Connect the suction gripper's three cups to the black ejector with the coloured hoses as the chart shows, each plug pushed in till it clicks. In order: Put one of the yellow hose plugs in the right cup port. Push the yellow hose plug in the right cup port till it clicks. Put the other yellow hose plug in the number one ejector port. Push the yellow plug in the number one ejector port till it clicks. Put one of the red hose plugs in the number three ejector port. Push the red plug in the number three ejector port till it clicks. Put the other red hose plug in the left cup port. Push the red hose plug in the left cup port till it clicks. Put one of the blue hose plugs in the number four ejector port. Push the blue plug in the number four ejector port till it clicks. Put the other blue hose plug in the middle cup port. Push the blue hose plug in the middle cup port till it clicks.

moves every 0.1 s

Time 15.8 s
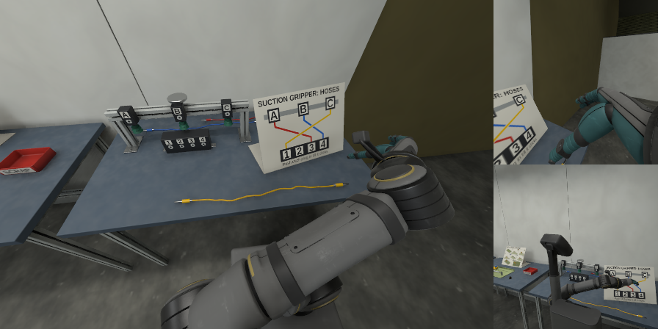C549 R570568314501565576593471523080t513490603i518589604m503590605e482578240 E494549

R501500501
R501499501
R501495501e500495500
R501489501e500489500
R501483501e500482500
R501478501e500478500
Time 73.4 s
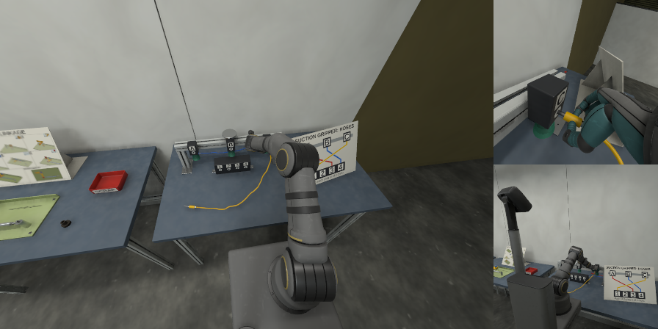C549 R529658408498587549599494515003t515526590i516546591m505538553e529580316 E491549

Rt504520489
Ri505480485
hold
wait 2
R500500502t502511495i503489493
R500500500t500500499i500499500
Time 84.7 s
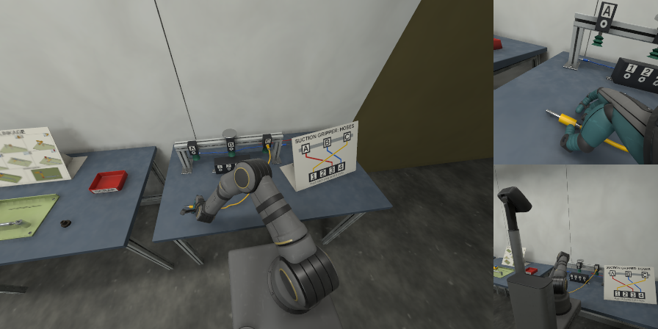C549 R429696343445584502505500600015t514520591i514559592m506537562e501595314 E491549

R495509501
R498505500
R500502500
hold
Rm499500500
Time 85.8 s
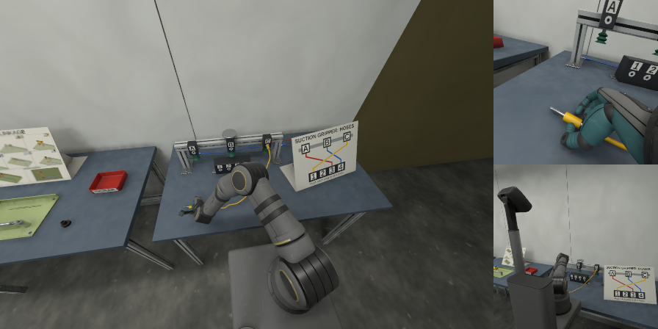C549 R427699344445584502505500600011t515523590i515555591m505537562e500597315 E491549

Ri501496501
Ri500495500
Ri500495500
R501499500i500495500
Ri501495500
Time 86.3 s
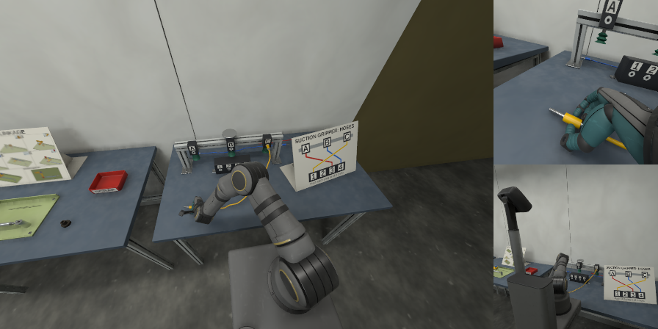C549 R428698343445584502505500600009t514521590i515548592m505536562e500597314 E491549

Ri501495500
Ri501495499
Rt500505499i500497498m501500499
Rt501508498i501495496m501500497
R501499500
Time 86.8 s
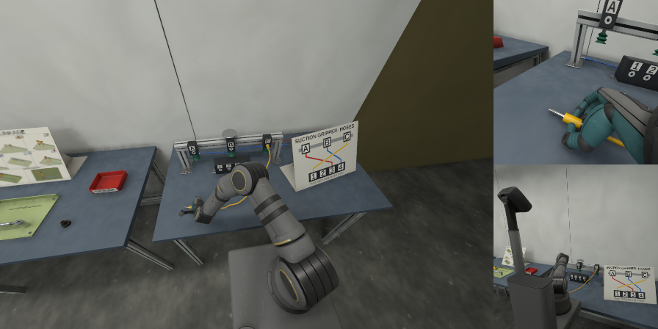C549 R428698343445584502505500600005t514523590i516545591m505537561e500597314 E491549

R501496500t500508497i501492496m500500497
R502491501500501501500t500507497i501491495m500500497
R504486502500502502500
R506483504500503502500t500504497i501492495m500500497
R507481506500505503500t500503498i499493496
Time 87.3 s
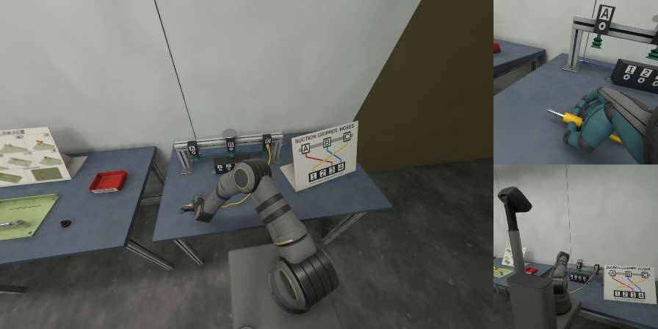C549 R429693344444583504507500600003t514525590i515546592m506537556e501594314 E491549

R509480509499508503500m500500498
R511482512499512502500m500500498
R512485515499516501500
R513490518499518500500
R514493520498520500500m500501499
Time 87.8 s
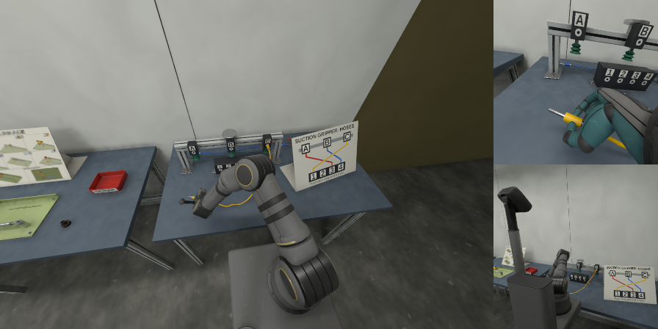C549 R434687351444581515529502596003t514525591i515546592m506537554e503588313 E491549

R514495521498521500500e500503501
R514495520498521500500
R514495520498521500500
R514495521498521499500
R514495521498522499500
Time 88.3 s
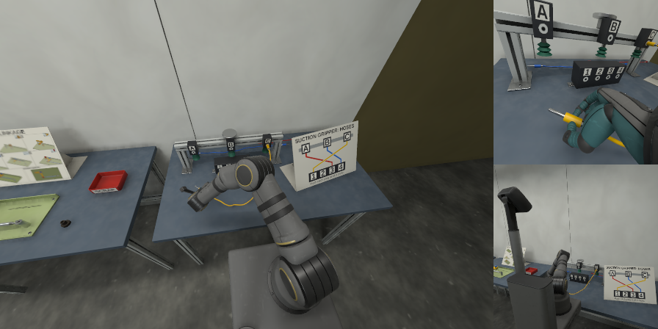C549 R440684361452582530560505580004t514525591i515546592m506538553e503590313 E491549

R514495521498522499500
R515496519498522500500
R516497518498521500500
R517499517497521500500
R519502515497521500500
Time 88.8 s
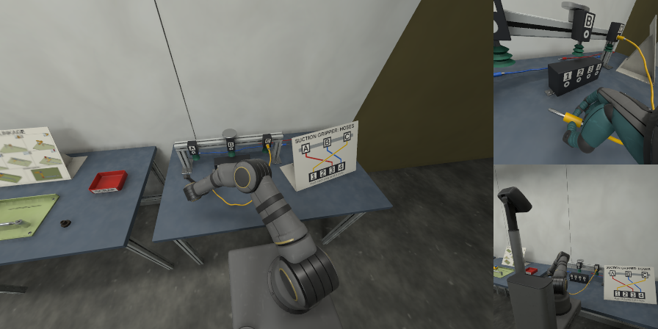C549 R448683370464584542583508555004t514525591i515546592m506538553e502594314 E491549

R521505512497521500500
R523508509496521499500
R524509507496520499500
R524509506496519500500
R521509504497516500500
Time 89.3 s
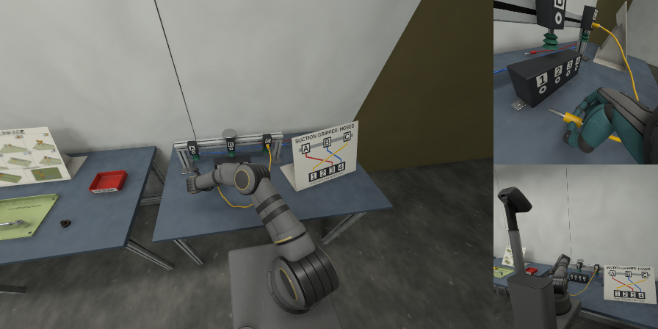C549 R459687374479586546596510525004t514525591i515546592m506538553e501600316 E491549

R518508503497513500500
R513505503498509500500
R509503502498506500500
R505502501499504500500
hold
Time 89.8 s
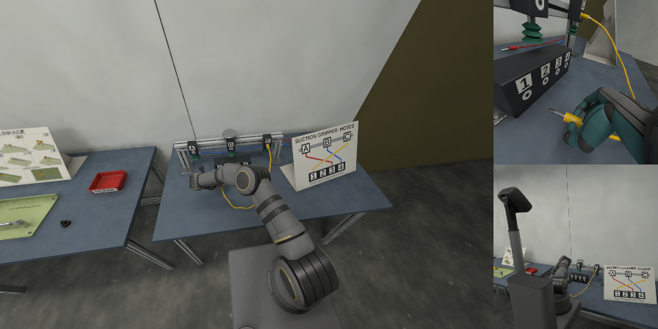C549 R463690375484588545599511513004t514525591i515546592m506538553e502603317 E491549

hold
R501499500
hold
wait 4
R501499502
R500500504501500500500
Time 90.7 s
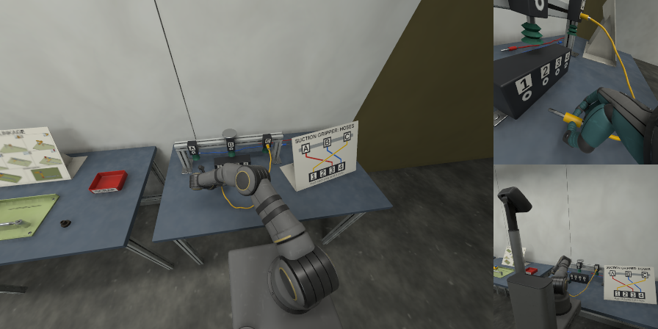C549 R463690375485588545599511513004t514525591i515546592m506538553e502603317 E491549

R500500508503500500500
R499500511505500501500
R499500515506500501500
R499500516506500501500
R499500516506500501500
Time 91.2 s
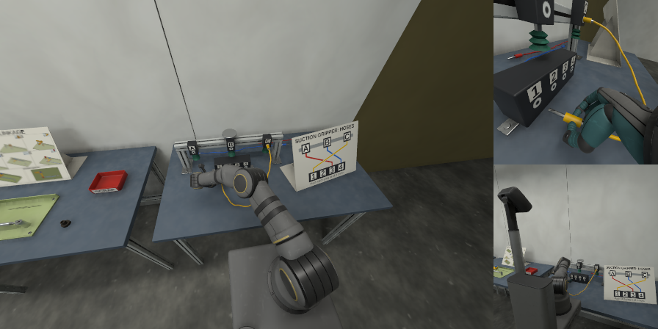C549 R463690380484584551599510514004t514525591i515546592m506538553e501606317 E491549

R500500514506500501500
R500500511
R500499507503500501500
R500500504
hold
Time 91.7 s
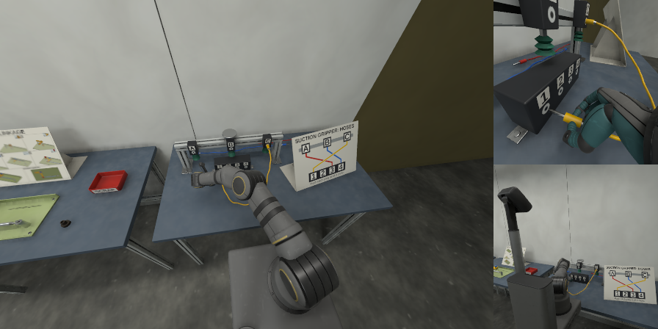C549 R462690385483581557598511514004t514525591i515546592m506538553e499608317 E491549

hold
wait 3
R501499501
R500499503
R500500505
R500500506
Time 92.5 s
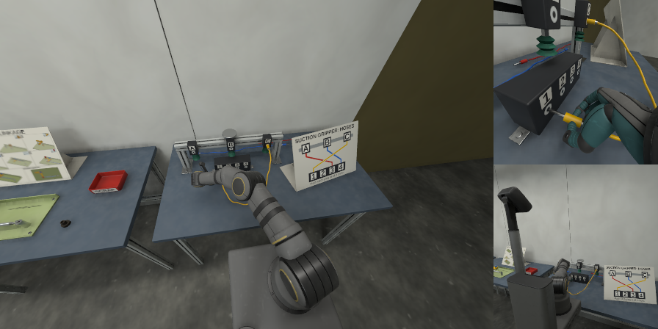C549 R462690386483581557598511514004t514525591i515546592m506538553e499609317 E491549

R500500505
R500499505
R500498504
R499498503
hold
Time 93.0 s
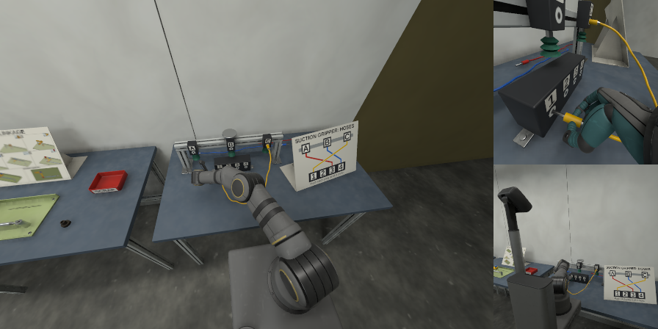C549 R462690388483581557598511514004t514525591i515546592m506538553e499611316 E491549

hold
hold
R501499501t499504498i502491495
Rt500507496i503488492
R501499502
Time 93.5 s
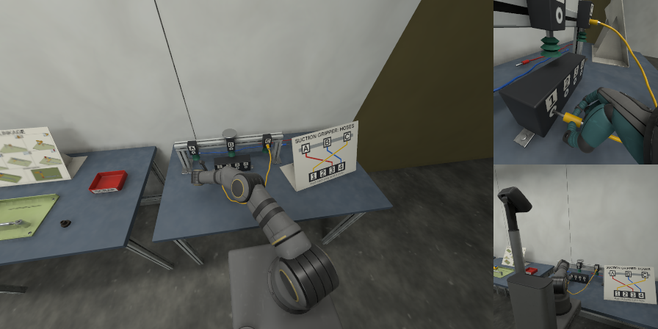C549 R462690388483581557598511514004t514525591i516546592m506538553e498611316 E491549

R501499504t500509495i502487491
R501500505t500508496i503488493
R500500506
R499499506t501510495i503486491
R499497507t502512493i504484489
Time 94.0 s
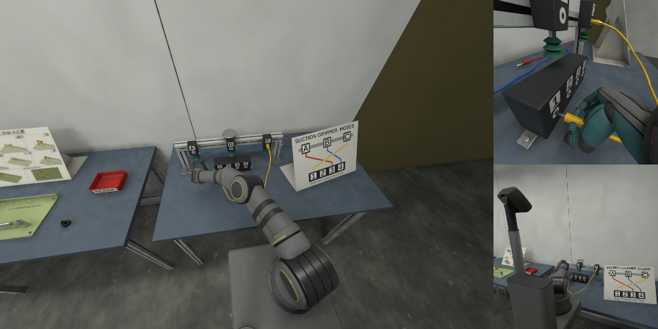C549 R461690390483581556598511514003t513526590i516546592m506538553e498613316 E491549

R499498508t502514492i504483487
R499500508t502516491i504481485
Rt502518490i505479484
R500499504501499500500t503519489i505479482
hold
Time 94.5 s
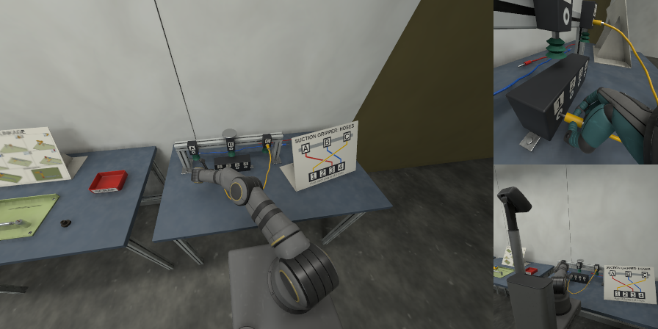C549 R461690392483581557598511514003t513526590i516546592m506538553e497615316 E491549

Ri505479483
hold
Rt502514492i504483488
R501499502t501505498i502493497
R501499500t500499500i500500499
Rt500498500i500501500
Rt500498499i499501499
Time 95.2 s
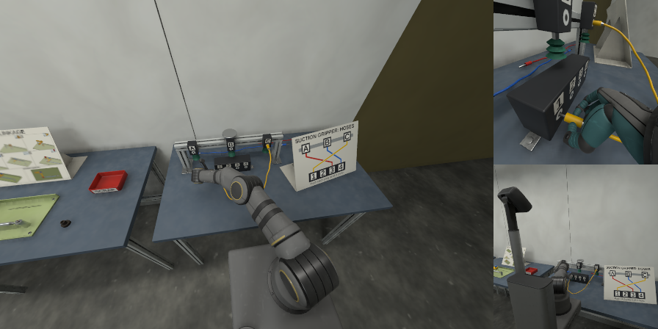C549 R461690391483580557598511515006t513525590i516548592m506538553e498614316 E491549

R501500500t500498499i500502499
R501500498t499496500i499503500
R501499494i499503500
R502499489t500499500i499504500m500499502
R503499486t502502500m500499505
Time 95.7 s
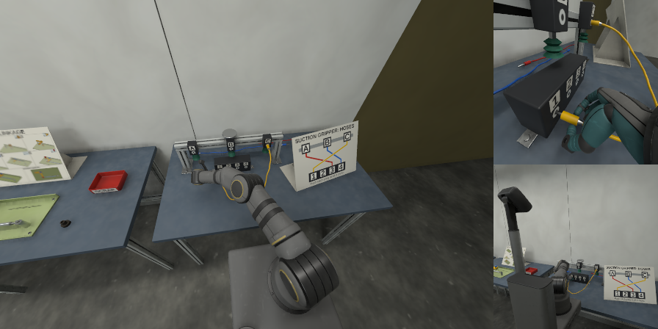C549 R461690389483580557598511515011t513521590i515553592m506537554e498612316 E491549

R503500486t502504500m500499506
R502499491m500500505
Rm500500504
R501499499m500500503
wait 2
Rt500502500i500497500
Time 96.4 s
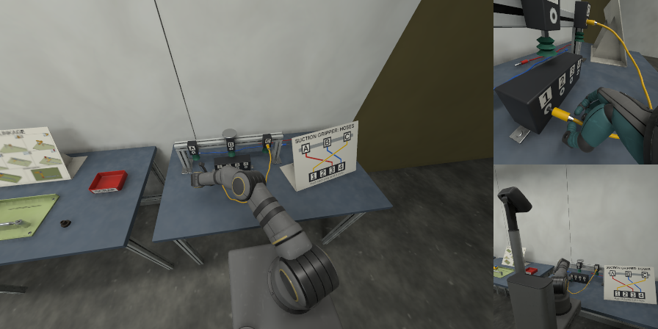C549 R462690386483580557598511515008t514525590i515554592m506536562e499609316 E491549

Rt501504500i501495500
Ri501495500
Rt500503500i500496500
Ri500498500
Rt500502500
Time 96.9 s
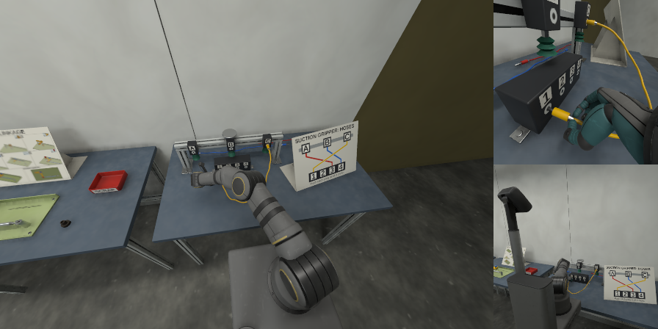C549 R462690386483580557598511515001t515529590i515548592m506536562e499609316 E491549

Rt500501499i501497498
Rt500502499i501495498m500500499
Rt500502498m500500498
Rt500503499i500496499
Rt500504498m500500498
Rt501505498i501495498m500500498
R501499501t501506498m500500498
R500499503i501494497m500500497
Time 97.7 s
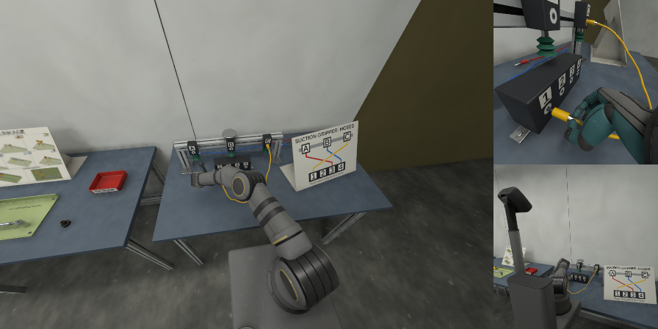C549 R462690386483580557598511515000t515529590i516545591m506536558e499609317 E491549

R500499505t501505498i501495498
R500500507t501504498i501496498m500500497
R500500508t501503499i501497499m500501498
R500500509i500497499m500501500
R499500511t501502500m500500502
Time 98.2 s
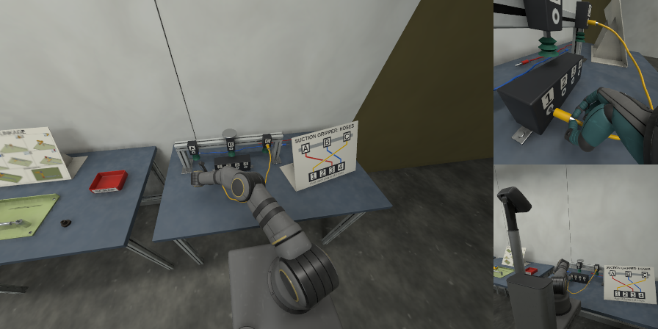C549 R461690388483581557598511515000t514529590i516546592m506537555e499610317 E491549

R499500512i500498499
R499500514500500500500m500500502
R500500515t502503499i501496499
R500500511t502505498i501495498m500500499
Rt501506498i501494498m500500498
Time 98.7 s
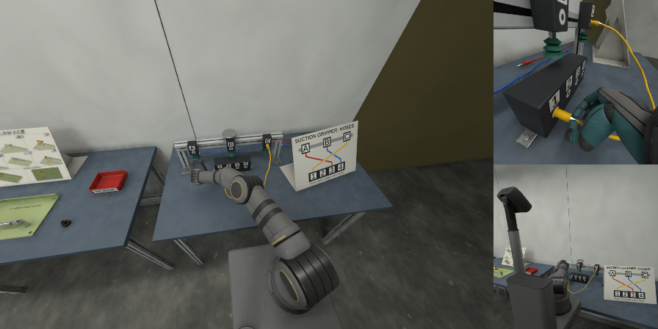C549 R461690390483581557598510514000t514529590i516546591m506537557e498613317 E491549

Rt501507497i501493497
Rt502508497m500500498
Rm500500498
hold
Rt502507497m500501498
R501500505
R501500502
R502500499
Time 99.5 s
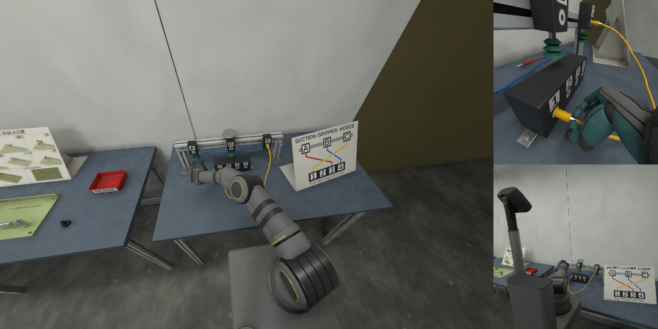C549 R461690390483580557598510515000t514529590i516546591m506538553e498613316 E491549

R502500497
R502500497t501506497i501494497
Rt501504498i501496498
Rt500504499m500499501
Rt500503499i500497499m500499502
Ri500498499m499499503
Rt500502499m499500503
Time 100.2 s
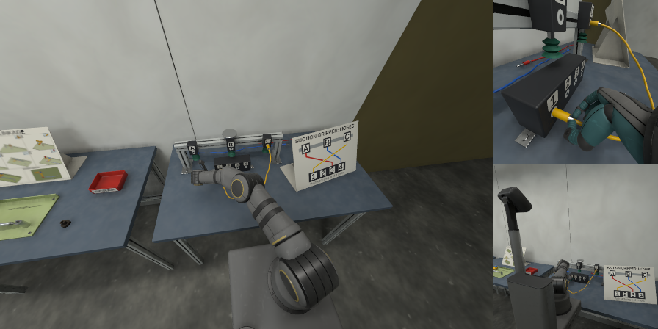C549 R461690389483581557598510515000t515529591i516545592m506537554e498611316 E491549

R501500499t500500499i500502500m500500502
Rt499495500i499509500m500500502
Rt499492500i498513500m500498504
Rm500500506
Ri499506500
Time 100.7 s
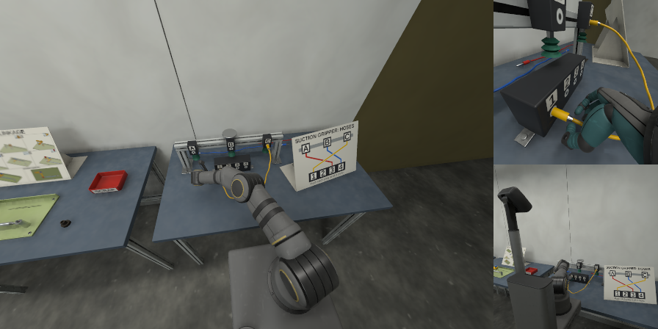C549 R461690388483581557598510515009t514523591i514555592m505536559e498611316 E491549

hold
Rt500499500
hold
R501497499
R501493497
R502484493
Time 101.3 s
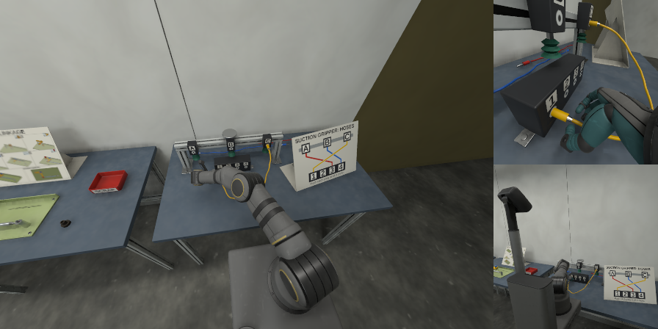C549 R461689388483581557598510515015t514520591i514559592m505537562e499610316 E491549

R503474491
R503461490
R503450491
R502442492
R502438493
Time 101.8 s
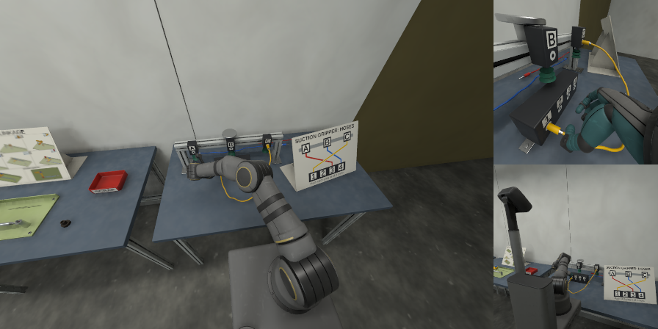C549 R462671384483580557598511515015t514520591i514559592m505537562e504594316 E491549

R502437494
R502436495
R501436495
R501436494
R501437494
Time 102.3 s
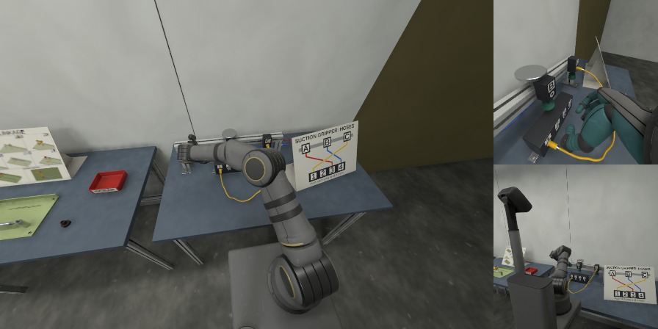C549 R462641381483580557598511515015t514520591i514559592m505537562e509579310 E491549

R501438494
R502443495499498500500
R502451496499495500500
R503466498499490499500
R503480499498486498500
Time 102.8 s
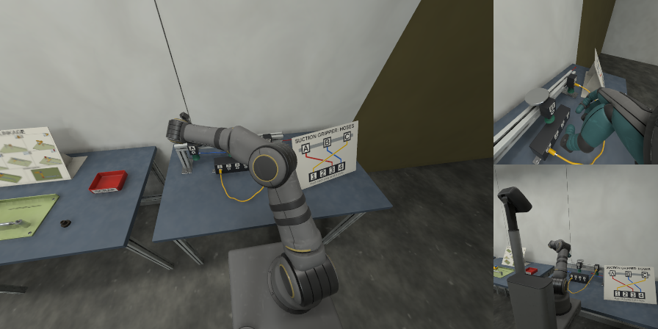C549 R463618379481581555598511519015t514520591i514559592m505537562e513569304 E491549

R503492500497482498500
R503497501497480498500
R503500501497479498500
R503501501497479498500
R503501501497479498500e520492496
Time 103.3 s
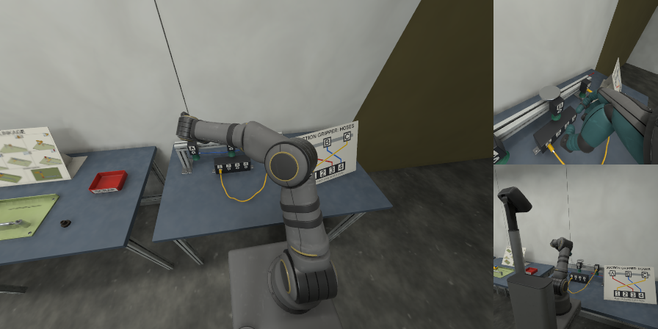C549 R463616378468584543587508549015t514520591i514559592m505537562e521564300 E491549

R503501501497478498500
R503501502497478498500
R502501502497478498500
R502500502496479498500
R502500502496479498500
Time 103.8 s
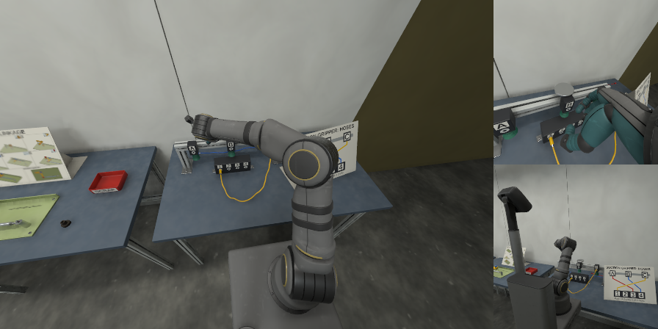C549 R464616378459588526565509575015t514520591i514559592m505537562e529561298 E491549

R503501502497479498500
R502501501497479498500
R502501501497479498500
R502501502496478498500
R502501502497478498500
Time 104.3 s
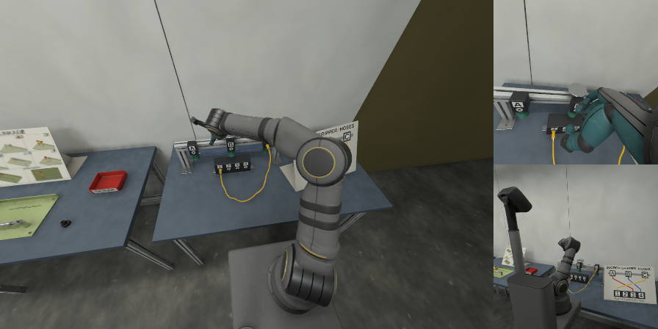C549 R464617378457590506537511592015t514520591i514559592m505537562e536562300 E491549

R502501502497478498500
R501501502497479498500
R501501502496479498500
R501502502496479498500
R501502501497479499500
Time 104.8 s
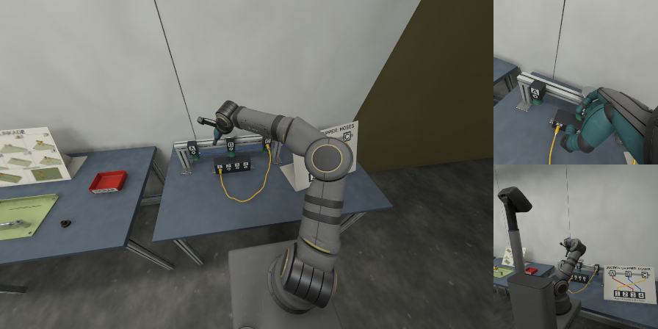C549 R464618378461591487504516599015t514520591i514559592m505537562e543569306 E491549

R501501501497479499500
R501501501497481499500
R501501501498485498500
R501501501499490499500
R500500500499494499500
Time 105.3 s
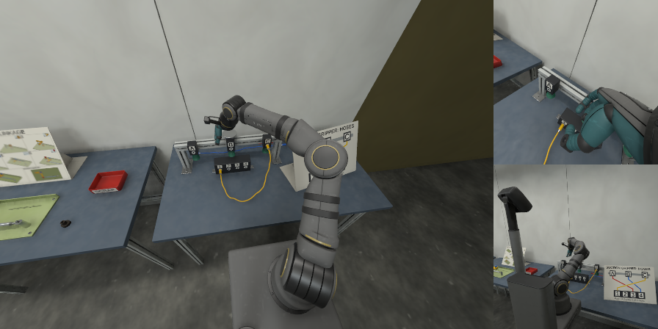C549 R465619378469591474478519596015t514520591i514559592m505537562e545576312 E491549

hold
hold
hold
hold
B505497500
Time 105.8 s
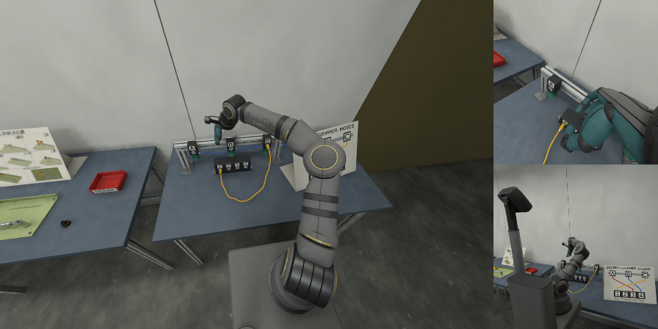C549 R465619378470591473476520595015t514520591i514559592m505537562e544577312 E491549

B513492500
B522486500
B531481500
R502500502 B539476500
B546472500
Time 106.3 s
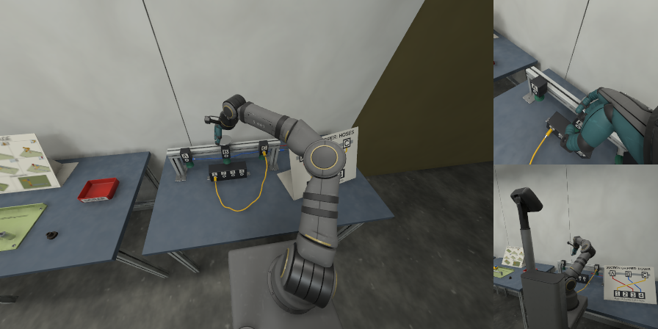C549 R465619378470591473476520595015t514520591i514559592m505537562e544577310 E491549

B551469500
B555466500
B558464500
B560463500
B560463500
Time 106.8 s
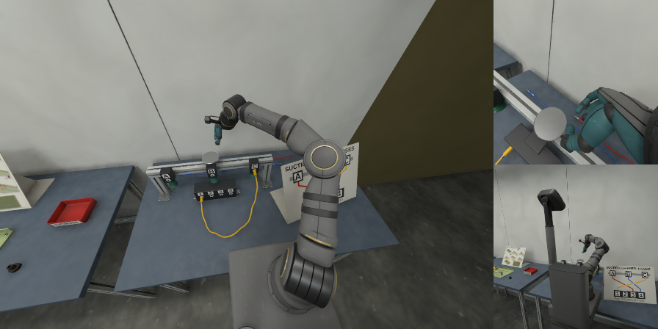C549 R465619378470591473476520595015t514520591i514559592m505537562e543577309 E491549

B558465501
B554467501
B549470500
B542474500
B535478500
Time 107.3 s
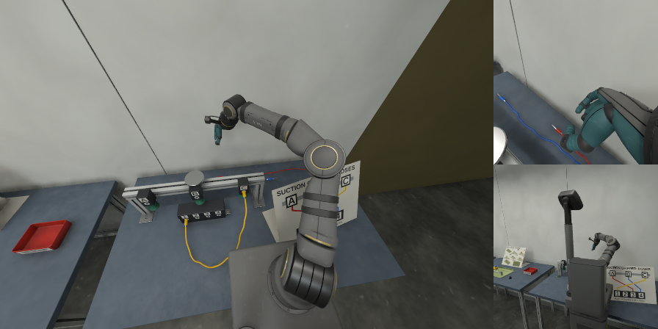C549 R465619378470591473476520595015t514520591i514559592m505537562e543577310 E491549

B527483500
B518489500
B508495500
hold
hold
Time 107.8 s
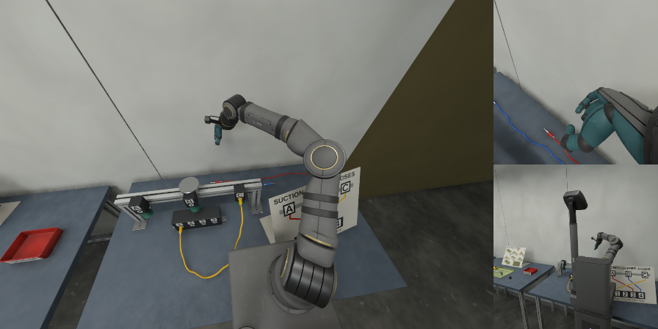C549 R465619378470591473476520595015t514520591i514559592m505537562e544577312 E491549

hold
hold
hold
hold
R501504500
R501510501
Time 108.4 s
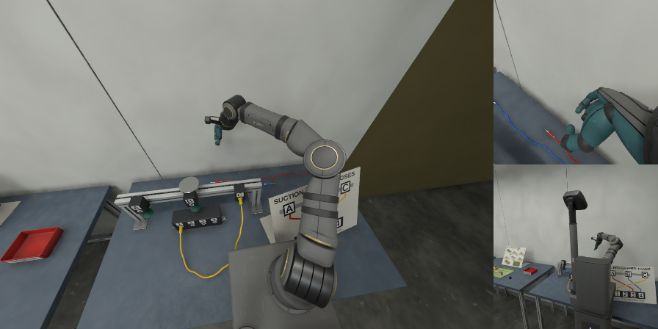C549 R465620378470591473476520595015t514520591i514559592m505537562e545577312 E491549

R501519502
R500527503
R500537504
R500544505
R500551506
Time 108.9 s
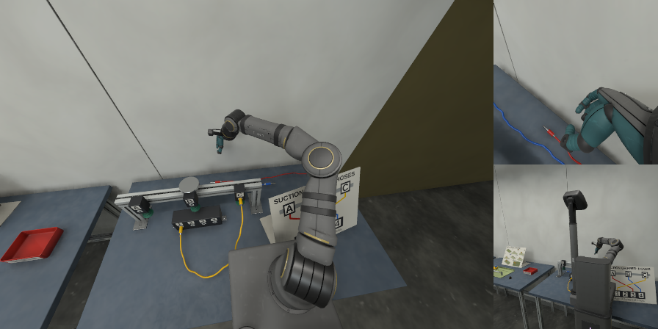C549 R465633380470591473476521595015t514520591i514559592m505537562e546581315 E491549

R500555506
R501558506
R501558506
R500558507
R500557507
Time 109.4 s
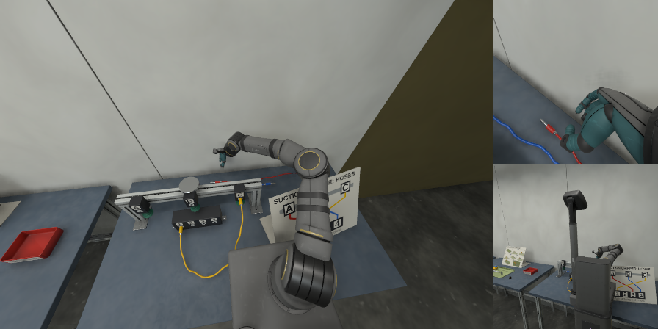C549 R465659383470591472476521595015t514520591i514559592m505537562e544592320 E491549

R500554506
R501550505
R501543504
R501535504501501501500
R500525503
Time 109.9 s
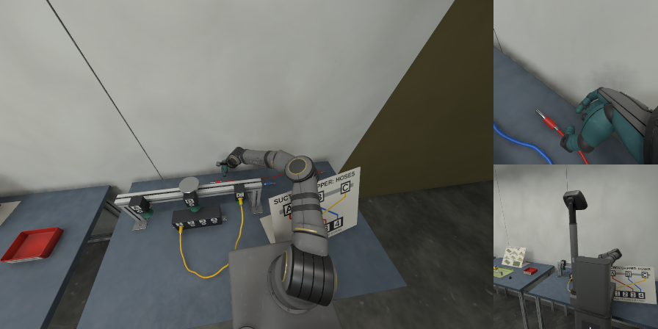C549 R465683385469591473476520595015t514520591i514559592m505537562e541604324 E491549

R501516502
R500508501
hold
R500501500
R501500500
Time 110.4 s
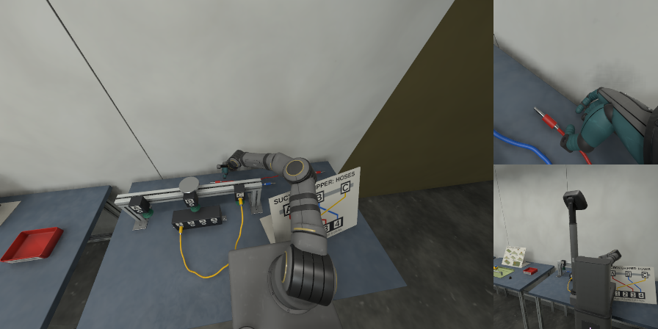C549 R465686386469591473476520595015t514520591i514559592m505537562e540606324 E491549

hold
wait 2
R496504498
R491510496
R485518493
R482522491
